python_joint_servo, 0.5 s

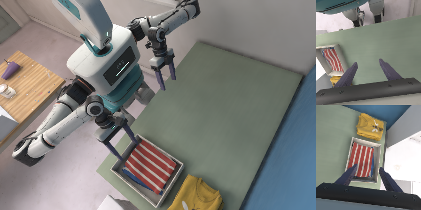R joints 124 65 -97 130 -86 100 60, 397 -297 245, 34 -18 -92, 0 -98 20, 84. L joints 100 45 -73 133 99 -89 92, 344 94 219, 23 -23 -95, 2 97 -23, 84. Torso joints 301. Base. Camera 770 -321 1004, -43 30 -85, 80 57 -20
right.servo_j([2.166, 1.132, -1.688, 2.271, -1.506, 1.748, 1.055])
right.gripper.move(0.084)
left.servo_j([1.750, 0.777, -1.271, 2.327, 1.725, -1.560, 1.598])
left.gripper.move(0.084)
torso.move(0.301)
base.move(0.000, 0.000, 0.000)

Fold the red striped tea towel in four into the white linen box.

right.servo_j([2.242, 1.533, -1.566, 2.361, -1.290, 1.890, 0.849])
right.gripper.move(0.097)
left.servo_j([1.780, 1.003, -1.235, 2.340, 1.777, -1.741, 1.361])
left.gripper.move(0.097)
